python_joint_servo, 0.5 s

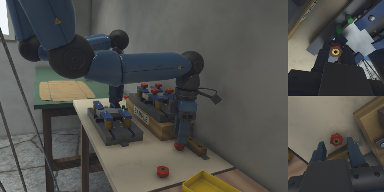R joints 2 15 80 0 -95 -158, 530 -234 762, 0 0 -100, 42 91 0, 48. L joints -28 4 103 0 -107 -27, 412 40 808, 0 0 -100, -82 -57 0, 30. Torso joints 671. Base. Camera 141 -702 1046, 45 85 -27, 89 -45 8
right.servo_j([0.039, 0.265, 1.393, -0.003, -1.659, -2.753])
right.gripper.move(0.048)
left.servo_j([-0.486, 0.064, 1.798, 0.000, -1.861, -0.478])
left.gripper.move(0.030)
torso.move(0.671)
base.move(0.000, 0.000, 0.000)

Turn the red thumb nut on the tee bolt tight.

left.servo_j([-0.486, 0.065, 1.796, 0.000, -1.861, -0.747])
left.gripper.move(0.024)
